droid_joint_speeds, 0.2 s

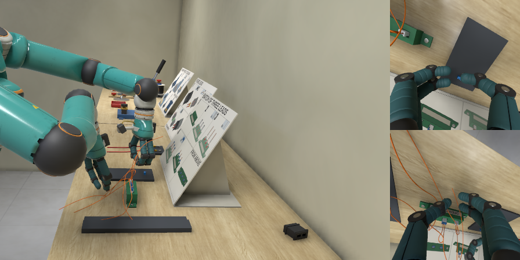R joints 72 35 -66 119 49 -92 -24, 399 -6 40, 28 13 -95, -45 89 -1, 12, tips 0 -15 146, 12 14 147, -12 14 146. L joints 81 47 -65 91 80 -89 -8, 501 138 50, -5 -1 -100, -38 93 1, 15, tips 0 18 128, 12 -14 129, -12 -14 130. Torso joints 451. Base. Camera 421 -1020 435, 21 95 -22, 98 -19 9

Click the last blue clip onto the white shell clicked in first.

[0.31, -0.16, -0.18, -0.03, 0.04, -0.34, -0.17, 0.90, 0.000, 0.000, 0.000, 0.000, 0.000, 0.000, 0.000, 0.000, 0.000, -0.02, 0.06, -0.04, -0.10, 0.03, 0.10, -1.62, 0.89, 0.000, -0.006, 0.001, 0.000, -0.005, 0.004, 0.000, -0.004, 0.004, 0.000, 0.000, 0.000, 0.00]
